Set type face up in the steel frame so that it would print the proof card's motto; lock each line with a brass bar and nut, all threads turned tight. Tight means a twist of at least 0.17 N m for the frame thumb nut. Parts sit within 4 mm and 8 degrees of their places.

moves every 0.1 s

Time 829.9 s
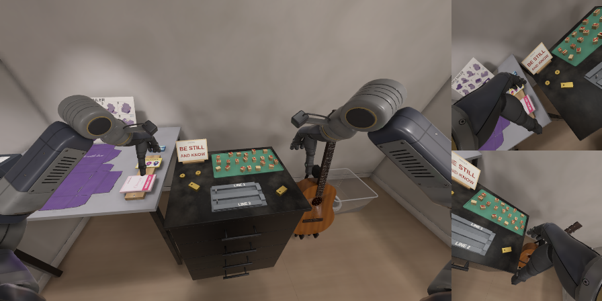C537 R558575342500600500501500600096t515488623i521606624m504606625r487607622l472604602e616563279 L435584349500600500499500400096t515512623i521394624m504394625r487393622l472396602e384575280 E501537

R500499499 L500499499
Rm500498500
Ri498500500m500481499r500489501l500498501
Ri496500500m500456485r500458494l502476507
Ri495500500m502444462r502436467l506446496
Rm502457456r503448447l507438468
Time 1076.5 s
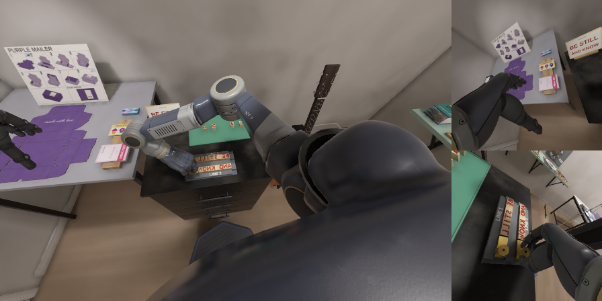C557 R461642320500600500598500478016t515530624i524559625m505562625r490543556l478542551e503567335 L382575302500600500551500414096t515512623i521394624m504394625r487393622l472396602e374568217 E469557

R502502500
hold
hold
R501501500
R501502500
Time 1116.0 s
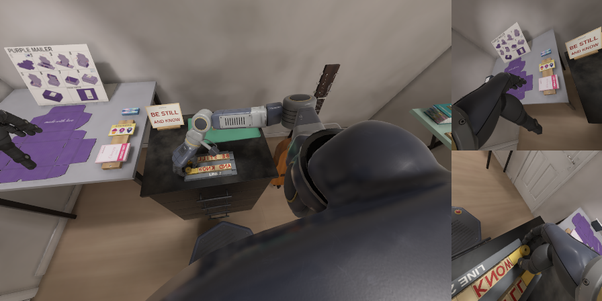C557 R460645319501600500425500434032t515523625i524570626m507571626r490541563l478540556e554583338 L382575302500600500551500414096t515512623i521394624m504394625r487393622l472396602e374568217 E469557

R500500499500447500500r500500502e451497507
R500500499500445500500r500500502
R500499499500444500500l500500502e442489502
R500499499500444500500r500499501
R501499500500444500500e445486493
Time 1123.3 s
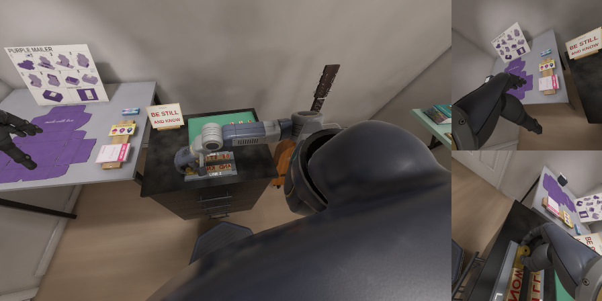C557 R461645319500600500400500507016t513532624i525562625m506563625r491540561l479540555e564593330 L382576302500600500551500414096t515512623i521394624m504394625r487393622l472396602e374568217 E469557

R501499498500545500500m500487495r500500497l500500498
R501499499500548500500t508521493i496487496l500500498e475543475
R501499500501534500500
R501499500501514500500t511521493m498484493r499501498l500501498
hold
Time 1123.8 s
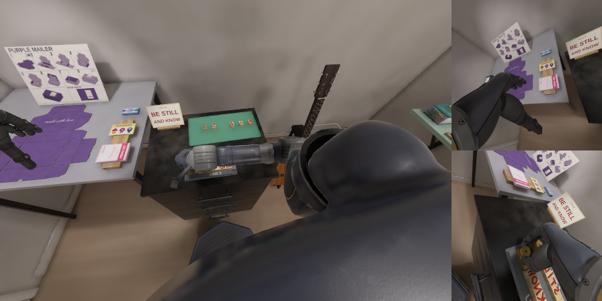C557 R460645319499600500423500564015t509532623i524560625m507564626r491540558l479541553e557610321 L382575302500600500551500414096t515512623i521394624m504394625r487393622l472396602e374568218 E469557

Rt513522492i498490496
Rt511518494i498492497m500488495r500501499
Rt504507498i499497499m500495498r501500500
Rt499499500i499500500m500501500r500500501
Rt499498500i500502500m500502500
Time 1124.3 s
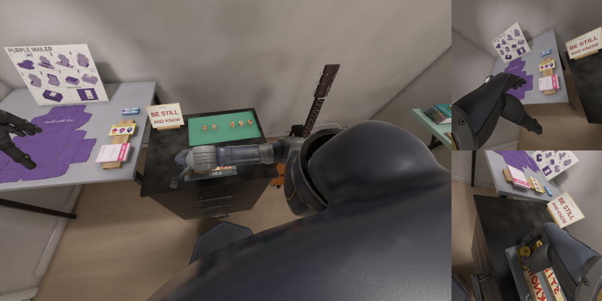C557 R460645319499600500424500565018t509530623i524562626m506565626r490540557l479541552e556610321 L382575302500600500551500414096t515512623i521394624m504394625r487393622l472396602e374568218 E469557

Rt499497500i500503500m500503500
Rt500496500i500504500m500504500
Rt503492500i500510499m500507499r500500502l500499501
Rt504493500i499510499m500505499l500498506
Rt505496501i499506500r500501505
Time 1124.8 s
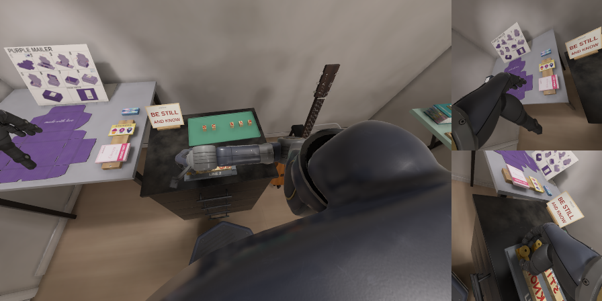C557 R460645319500600500424500565035t512522624i524573625m506572625r490540560l478540555e556610320 L382575302500600500551500414096t515512623i521394624m504394625r487393622l472396602e374568217 E469557

Rr500500504l500499503
R501499499l500500502
R501492499t501500500i500499500r500500502l500500502
R502482500t501500500r500500502
R507471501r500500502
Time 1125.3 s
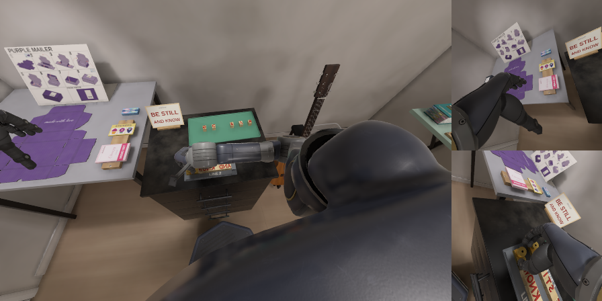C557 R461639319500600500424500565035t514522624i524572625m506572625r490541564l478539559e555609321 L382575302500600500551500414096t515512623i521394624m504394625r487393622l472396602e374568217 E469557

R515464504r500500502l501500501e505486511
R529469508
R541477512
R544482512
R540485511e541488485
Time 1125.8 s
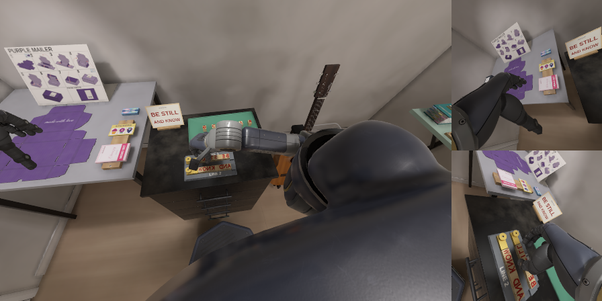C557 R479625324499600500424499565035t515522624i524572625m506572625r490541566l479539559e570603320 L382576302500600500551500414096t515512623i521394624m504394625r487393622l472396602e374568217 E469557

R530490508
R520494505
R511497503
R505498501
R502499500
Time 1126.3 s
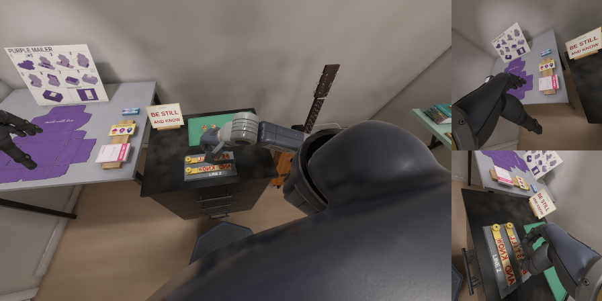C557 R487623327500600500424500565035t515522624i524572625m506572625r490541566l479539559e581600315 L382576302500600500551500414096t515512623i521394624m504394625r487393622l472396602e374568217 E469557

hold
R501499500
hold
hold
hold
